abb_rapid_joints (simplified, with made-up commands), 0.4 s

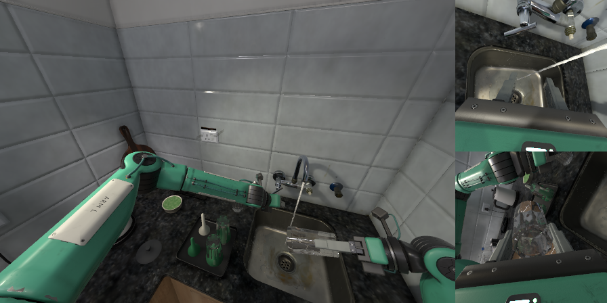R joints 5 25 18 135 90 -95 23, 421 -220 269, 29 85 -43, 42 -52 -75, 63. L joints 91 10 -113 88 47 -31 94, 665 -152 156, 49 -57 -66, -39 -82 42, 50. Torso joints 736. Base. Camera 146 9 695, 87 10 -47, 12 -99 0
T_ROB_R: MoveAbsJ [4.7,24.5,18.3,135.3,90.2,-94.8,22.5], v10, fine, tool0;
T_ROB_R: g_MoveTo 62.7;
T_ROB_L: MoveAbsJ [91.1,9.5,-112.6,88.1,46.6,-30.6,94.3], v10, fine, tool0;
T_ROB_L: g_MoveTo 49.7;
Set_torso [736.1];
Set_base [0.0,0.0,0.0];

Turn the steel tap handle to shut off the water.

T_ROB_R: MoveAbsJ [4.2,24.2,18.4,135.2,90.1,-94.6,22.0], v10, fine, tool0;
T_ROB_R: g_MoveTo 45.7;
T_ROB_L: MoveAbsJ [84.4,4.4,-114.0,82.8,16.2,-44.1,96.9], v150, fine, tool0;
T_ROB_L: g_MoveTo 0.0;
Set_torso [740.0];
Set_base [0.1,0.0,0.0];
